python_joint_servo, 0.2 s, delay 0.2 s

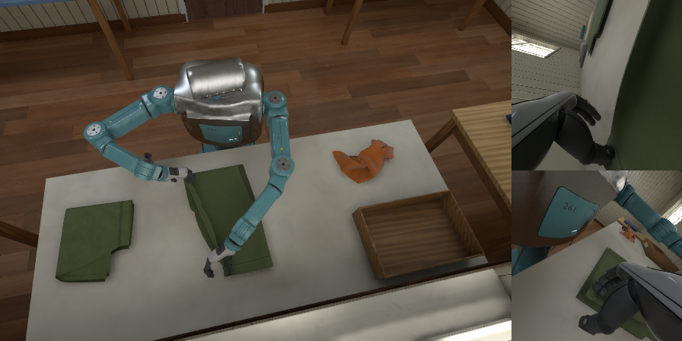R joints 101 56 -79 119 117 -72 -44, 425 -153 26, -8 -2 -100, -25 97 0, 50, tips 15 15 125, 21 79 126, 4 79 125. L joints 105 12 -86 46 92 -37 -48, 806 52 26, 51 8 -85, -34 93 -12, 50, tips 15 -14 124, 21 -79 125, 4 -79 126. Torso joints 118. Base. Camera 958 165 1208, -45 1 -89, -4 100 3
right.servo_j([1.756, 0.986, -1.374, 2.069, 2.042, -1.256, -0.772])
right.gripper.move(0.050)
right.move_thumb(0.015, 0.015, 0.125)
right.move_index(0.021, 0.079, 0.126)
right.move_middle(0.004, 0.079, 0.125)
left.servo_j([1.832, 0.202, -1.508, 0.802, 1.602, -0.650, -0.835])
left.gripper.move(0.050)
left.move_thumb(0.015, -0.014, 0.124)
left.move_index(0.021, -0.079, 0.125)
left.move_middle(0.004, -0.079, 0.126)
torso.move(0.118)
base.move(0.000, 0.000, 0.000)

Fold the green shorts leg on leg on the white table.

right.servo_j([1.745, 1.014, -1.363, 2.038, 2.059, -1.286, -0.827])
right.gripper.move(0.049)
right.move_thumb(0.015, 0.014, 0.125)
right.move_index(0.021, 0.078, 0.126)
left.servo_j([1.819, 0.183, -1.514, 0.806, 1.562, -0.586, -0.795])
left.move_middle(0.004, -0.079, 0.125)
